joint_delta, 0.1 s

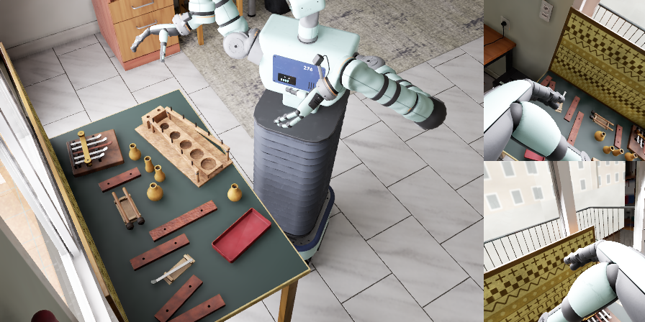R joints 25 147 9 123 -121 92 -52, 401 -374 612, 84 -8 -54, -6 -100 7, 81, tips 13 -10 103, 18 89 104, 3 90 105. L joints 96 69 -43 108 -97 83 -98, 423 63 585, -16 -86 -49, -91 -7 40, 81, tips 13 10 103, 18 -89 104, 3 -89 105. Torso joints 299. Base. Camera 1339 350 1535, -57 -26 -78, -40 92 -1

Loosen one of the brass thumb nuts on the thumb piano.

R496501503498500499501500 L500499499497500500497500 B473454563
